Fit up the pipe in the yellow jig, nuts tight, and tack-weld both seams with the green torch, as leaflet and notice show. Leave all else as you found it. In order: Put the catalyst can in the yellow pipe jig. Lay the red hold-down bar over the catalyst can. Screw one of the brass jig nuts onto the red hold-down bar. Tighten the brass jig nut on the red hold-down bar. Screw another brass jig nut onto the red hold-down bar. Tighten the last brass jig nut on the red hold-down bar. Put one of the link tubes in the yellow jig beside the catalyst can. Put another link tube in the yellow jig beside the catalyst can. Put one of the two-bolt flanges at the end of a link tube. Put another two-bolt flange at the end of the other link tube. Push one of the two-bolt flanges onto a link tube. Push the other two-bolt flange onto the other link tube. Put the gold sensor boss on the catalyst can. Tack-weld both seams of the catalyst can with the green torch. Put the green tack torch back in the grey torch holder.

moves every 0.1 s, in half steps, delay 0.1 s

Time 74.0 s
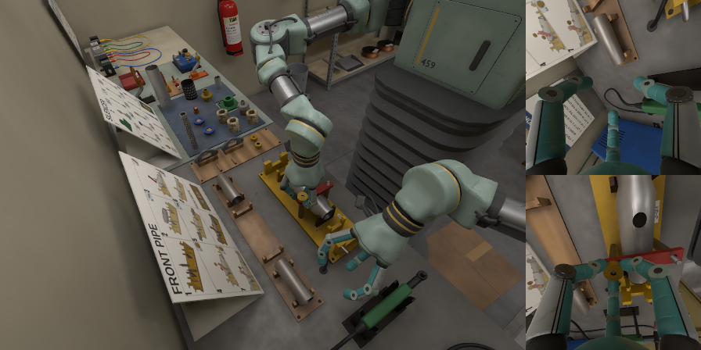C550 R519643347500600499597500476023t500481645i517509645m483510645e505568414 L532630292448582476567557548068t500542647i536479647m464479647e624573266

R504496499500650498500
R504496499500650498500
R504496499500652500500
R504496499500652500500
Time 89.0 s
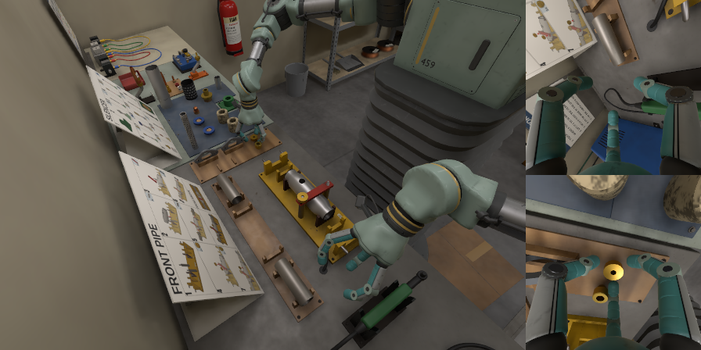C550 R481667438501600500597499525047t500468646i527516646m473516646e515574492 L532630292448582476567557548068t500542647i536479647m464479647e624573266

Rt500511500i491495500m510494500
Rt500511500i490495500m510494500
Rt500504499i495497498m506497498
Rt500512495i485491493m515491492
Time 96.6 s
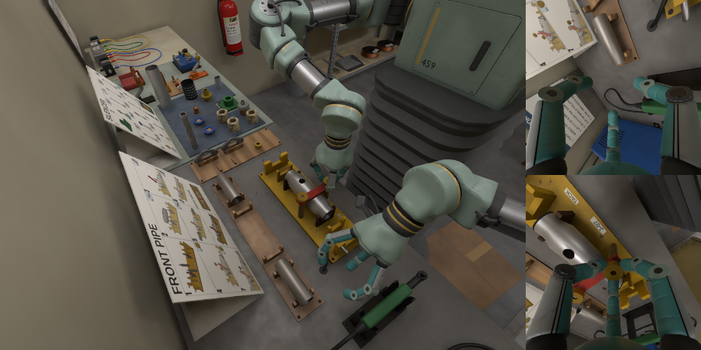C550 R538642359500600500579500438023t500480645i517510645m483510646e505555412 L532630292448582476567557548068t500542647i536479647m464479647e623573266

R504498499500648500500
R504498499500648500500
R504498499500648500500
R504498499500648500500
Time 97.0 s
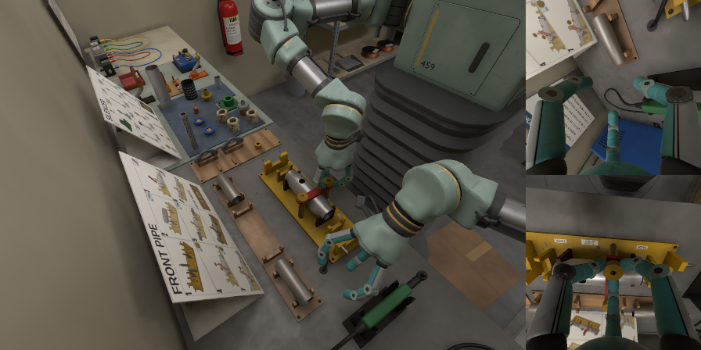C550 R538642359500600500502500400023t500480645i517509645m483510646e507551411 L532630292448582476567557548068t500542647i536479647m464479647e623573266

R504498499500648500500t500515493i481490490m517487490
R504498499500648500500e503480497
R504498499500648500500
R504498499500648500500t500512495i486492493m513491493
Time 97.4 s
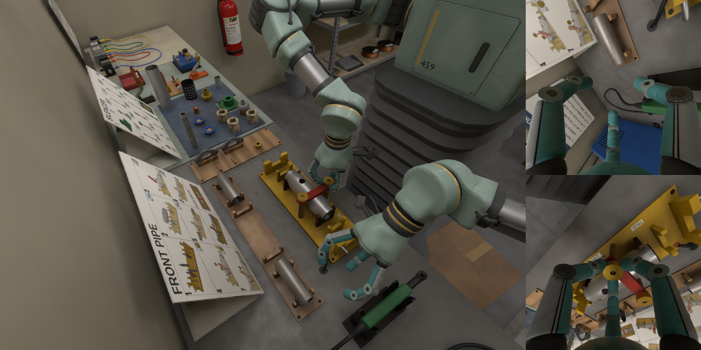C550 R538642359500600500431500428023t500480646i517510645m483509646e508545408 L532630292448582476567557548068t500542647i536479647m464479647e623573266

R504498499500648500500t500504498i495497498m505497498
R504498501500634500500t500499500i501500500m500501500
R504498499500562500500t500498500i502501500m498501500
R506500499500476500500t500497500i503502500m497501500e486524518
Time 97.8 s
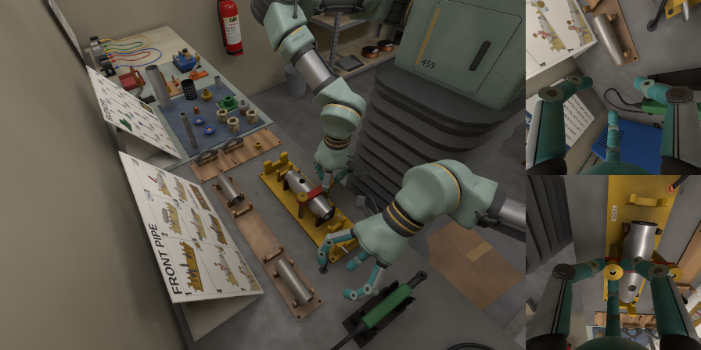C550 R538642359500600500400500496026t500479646i518510646m482510646e510540405 L532630292448582476567557548068t500542647i536479647m464479647e624573266

R504500501500406502500m497501500
R504500501500372502500
R504500501500360500500i502501500m498501500
R504500499500356500500t500498500i502502500m498502500
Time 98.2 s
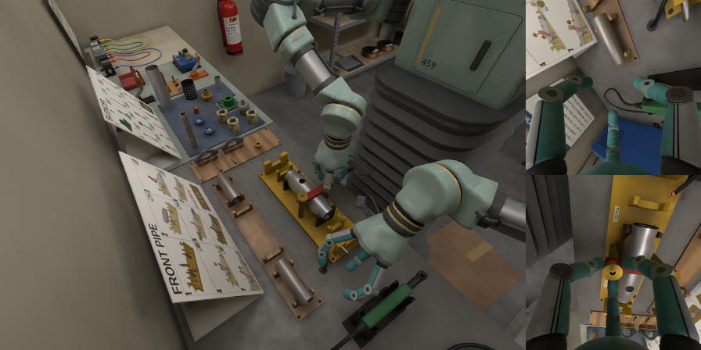C550 R538642359500600500404500472032t500476646i520511646m479511647e510542406 L532630292448582476567557548068t500542647i536479647m464479647e623573266

R504500501500354500500
R506500499500352500500i502501501
R506500500500352500500
R504500499500352500500
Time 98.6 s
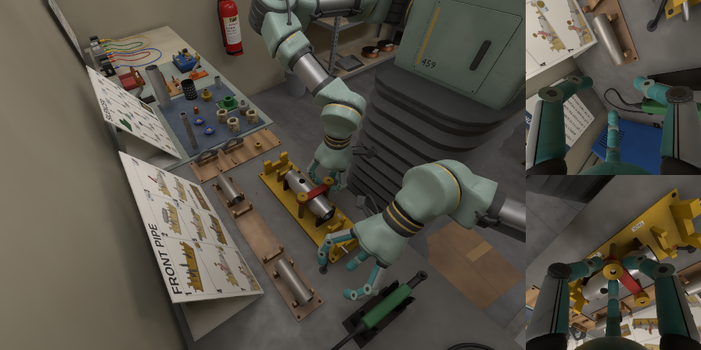C550 R538642359500600500450500413036t500474646i522513646m477513647e508547409 L532630292448582476567557548068t500542647i536479647m464479647e623573266

R504500499500354502500t500499501
R504500499500354502500e486546526
R504498499500354502500
R504500501500352500500
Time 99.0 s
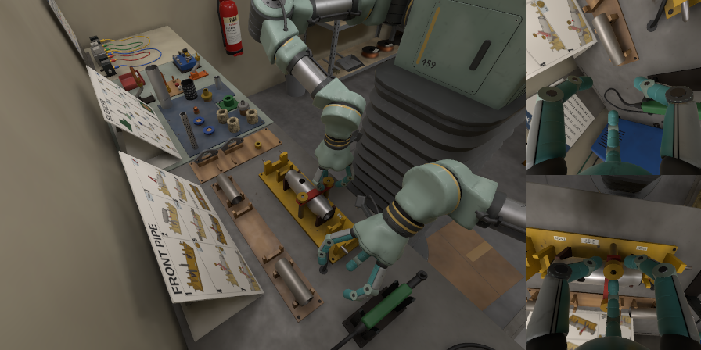C550 R538642359500600500526500403038t500473647i524513647m477513647e506552411 L532630292448582476567557548068t500542647i536479647m464479647e624573266

R504500499500352500500
R504500499500352500500
R504500499500354500500
R504498499500354502500e492544525
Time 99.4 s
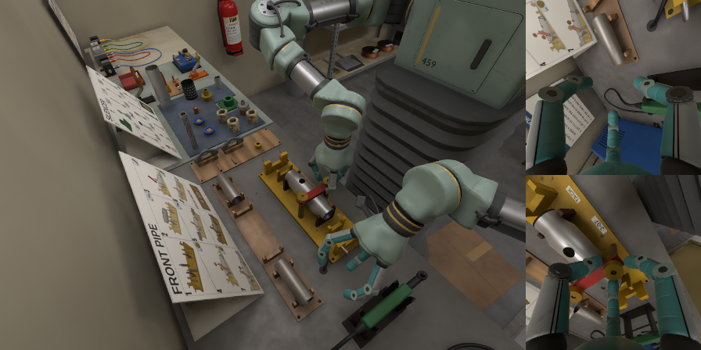C550 R538642359500600500586500449038t500473647i524513647m477513647e505557413 L532630292448582476567557548068t500542647i536479647m464479647e624573266

R506500500500354502500
R506500500500352500500
R506498500500352500500
R504498499500352500500
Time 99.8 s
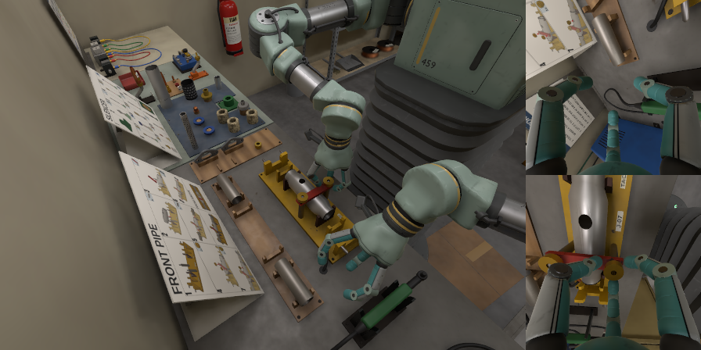C550 R538642359500600500599500515038t500473647i524513647m477513647e504562415 L532630292448582476567557548068t500542647i536479647m464479647e624573266

R504498499500352500500
R504500499500354500500
R504500499500354500500
R504500499500354500500
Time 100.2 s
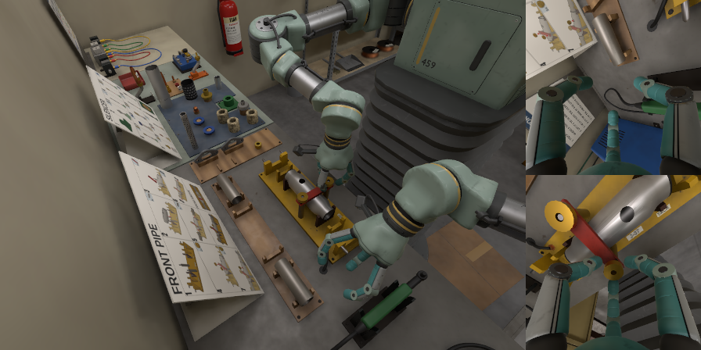C550 R538642359500600500552500586038t500473647i524513647m477513647e504567416 L532630292448582476567557548068t500542647i536479647m464479647e624573266

R504500499500352502500e499546521
R504500499500352502500t500505500i496498500m504498500
R504498499500352500500t500506500i495498500
R504498499500360500500t500506500i495498500m504498500
